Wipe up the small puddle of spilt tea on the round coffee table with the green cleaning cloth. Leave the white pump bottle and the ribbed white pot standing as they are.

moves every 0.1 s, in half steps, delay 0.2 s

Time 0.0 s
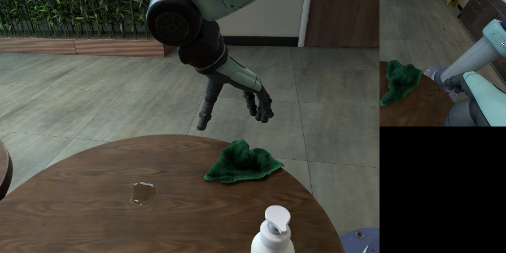C531 R516571377494600502591504542096t515488623i521606624m504606625r487607622l472604602e576476335

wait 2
R499506504498498502500
R497514513495494503500
R492526522491488506500
R490536531490484510500e489492518
R488546539486478513500e488488523
R487554548485472517500e488486529
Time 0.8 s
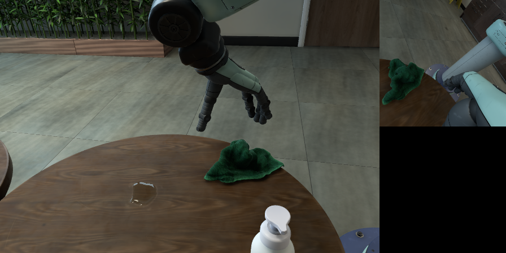C531 R516573379492600500589507544096t515488623i521606624m504606625r487607622l472604602e575476335

R486560554484466520500e486486533
R489564557484462522500e485484538
R492566559486458523500e484482542
R494566560489454527500e483482544
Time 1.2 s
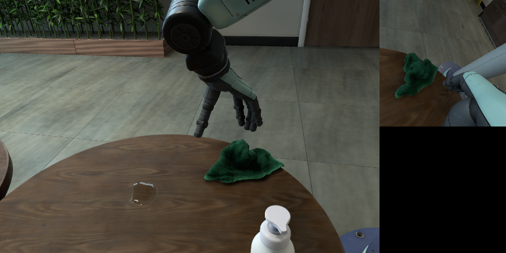C531 R513582386485598490581519556096t515488623i521606624m504606625r487607622l472604602e573474340

R498564560493450528500e483480548
R504560558497446527500
R507552556502444528500
R512546551506442527500
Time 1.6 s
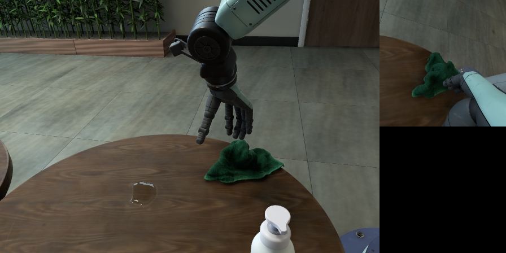C531 R511592394476595478564532570096t515488623i521606624m504606625r487607622l472604602e570471347

R515536544511442526500
R520528539515444525500
R523518532519446525500
R526510527521448524500
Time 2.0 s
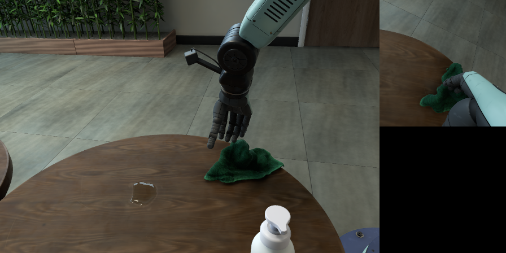C531 R513601404470590470528539588096t515488623i521606624m504606625r487607622l472604602e567468356

R524502520523452522500
R524498516524456520500e496486542
R522494510524462516500e497488537
R522490510523466514500e497488537
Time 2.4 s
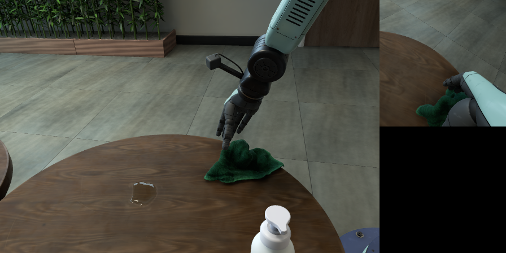C531 R517603409467590470495530595096t515488623i521606624m504606625r487607622l472604602e566465365

R520488506521472512500e498488531
R515488505518478511500e499492527
R511490502514482507500e500494520
R508494500509488506500e499496515
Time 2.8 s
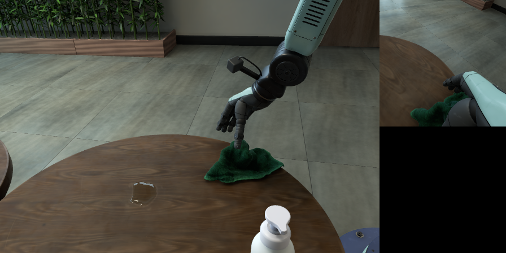C531 R520602410465590475473516595096t515488623i521606624m504606625r487607622l472604602e566463371

R504496501e500498508
R502498502502498502500e499498504
Re500500502
R500500500
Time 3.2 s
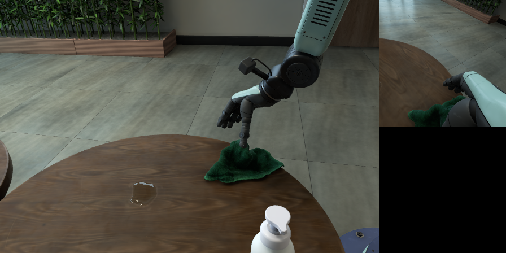C531 R522601411464591478465508593096t515488623i521606624m504606625r487607622l472604602e566462373

hold
hold
R515522505509504506500
R529546512521506512500
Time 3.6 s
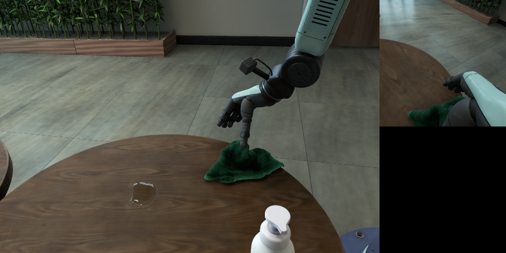C531 R522601411464591478465508593096t515488623i521606624m504606625r487607622l472604602e566462374

R540572516530508516500
R538584517532510518500
R529588512526508515500
R522586510
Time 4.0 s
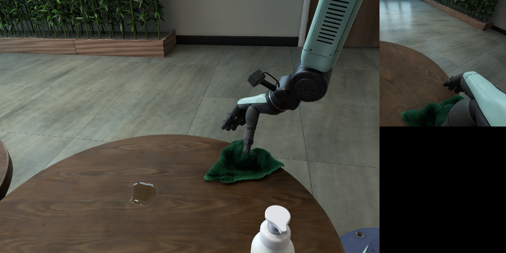C531 R524605412460590485466501594096t515488623i521606624m504606625r487607622l472604602e563471367

R512572508
R507554503
R502532502
hold
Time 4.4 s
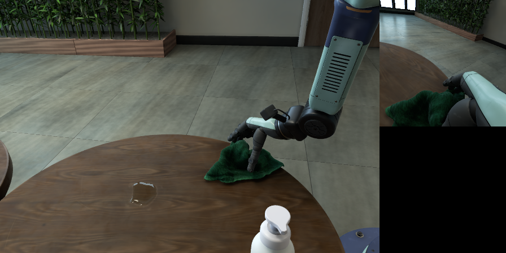C531 R529621415453588499470486594096t515488623i521606624m504606625r487607622l472604602e561491360

hold
hold
hold
R500502500
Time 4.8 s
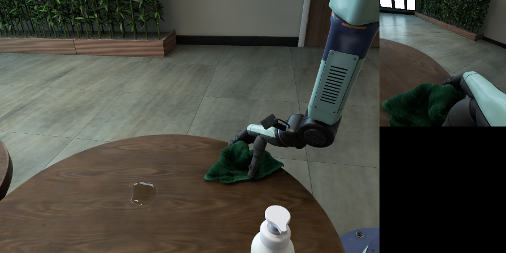C531 R529625415452588499471485594096t515488623i521606624m504606625r487607622l472604602e561495361

R500506500
R500512500
R500514500
R500514500
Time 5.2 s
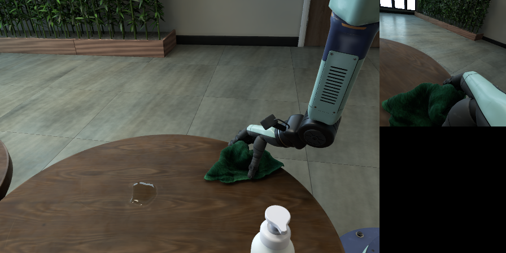C531 R529625415452588499471485594096t515488623i521606624m504606625r487607622l472604602e561495361

R500500500
hold
hold
hold
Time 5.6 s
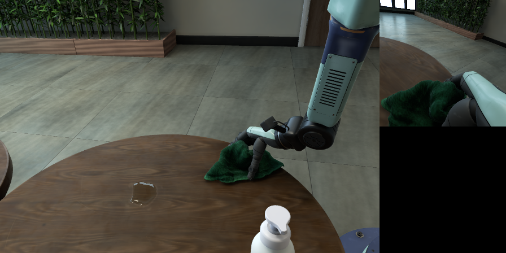C531 R529626415452588498470486595096t516488623i521606624m504606625r487607622l472604602e561496361

Rt499500500
Rt498500500
Rt499501500i500499500m500499500r500499500l500499500
Rt501509501i501500500m500487501r500491502l499492504
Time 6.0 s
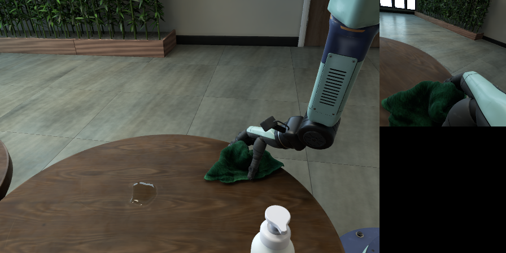C531 R529626415452588499471486595096t516488623i521606624m504606625r487607622l472604602e561496361

Rt502519503i501487503r499487503l496489506
Rt502529503i502487503m499489501r496486502l497488505
Rt502527502i502486503m498489501r496486501l497488504
Rt502526499i501486501m499490500r498486500l498488503
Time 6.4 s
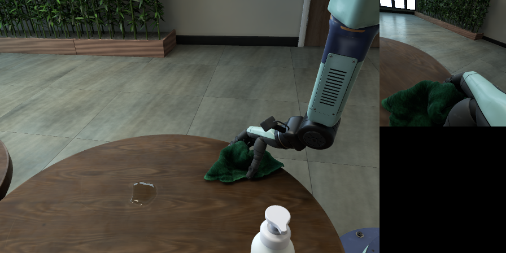C531 R529626415452588499471486595088t517497625i522602625m504596626r487599623l470597606e561496361

Rt503524498i500486501m500490500r500487500l499488502
Rt502520497i499487500m500490500r501487499l499488502
Ri499487499m500491500r501487499l500488501
Ri499487499m500491500r501487498l502488500
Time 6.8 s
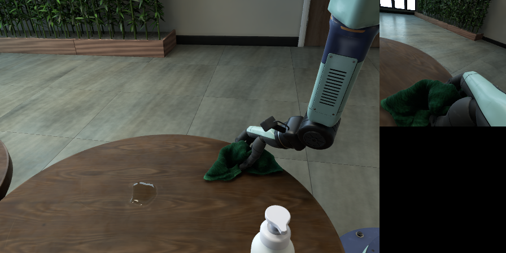C531 R529626415452588499471485594038t520530626i523582628m503584627r484583624l467581611e561496361

Ri499487498m501491500r501488498l504489499
Ri499488497m501491499r501489498l504490499
Ri499487497m501490499r501490498l504490498
Rm500490498r501491498l503492498
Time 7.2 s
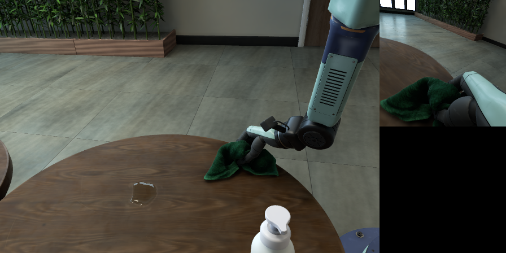C531 R529626415452588499471485594014t521541624i522567627m503572627r486569622l469566611e561496361

Ri499490498m500490498r502491498l503495498
Ri499489497m501490497r502491498l502497498
R495490497500498500500t495500499i499498499m501494500r500498501l500496500
R489468494502492502500m500495500r500499502l499498501
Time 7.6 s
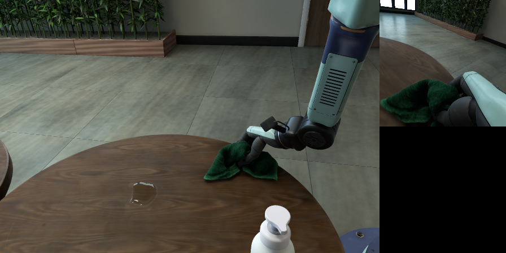C531 R529626415452588499471485594009t520537625i522560626m503561625r487557620l473555609e561496361

R473444487507484503500m500495500r500498502l499498501
R451428479509476504500m500494500r500496500l500496500
R428424470511470504500t498502500m500494500r500495500
R411432463511468504500m500493499r500495500
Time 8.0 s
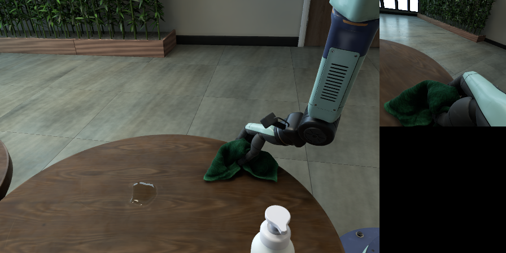C531 R528622414452588498467484593009t517534625i521559626m504556626r488554622l473552609e561493360

R399446457511466506500t498507498i500497499m500496498r500498500l500502500
R390460453511466506500t500521493i500490497m501493496l500502500e508488480
R388476449511466506500t501531487i499485494m501490494l500501500e505506483
R385490448511466506500t502534485i499484494m501488494e502520487
